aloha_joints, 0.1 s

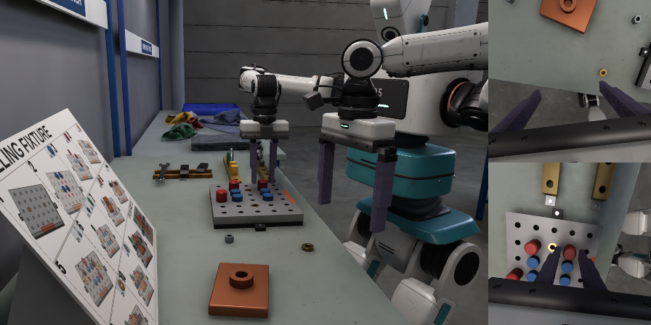R joints 98 41 -95 115 -84 88 2, 397 -147 64, 0 0 -100, -95 31 0, 39. L joints 128 50 -124 103 -67 82 -136, 451 272 128, 0 0 -100, 0 -100 0, 128. Torso joints 333. Base. Camera 895 758 372, -42 -87 -25, -90 43 2
[2.241, 0.865, -2.171, 1.794, -1.175, 1.430, -2.370, 1.00, 1.713, 0.717, -1.651, 2.014, -1.468, 1.536, 0.037, 0.31, 0.333, 0.000, 0.000, 0.000]

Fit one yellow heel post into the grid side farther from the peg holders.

[2.241, 0.865, -2.171, 1.794, -1.175, 1.430, -2.370, 1.00, 1.752, 0.732, -1.617, 2.010, -1.416, 1.581, 0.022, 0.31, 0.333, 0.000, 0.000, 0.000]
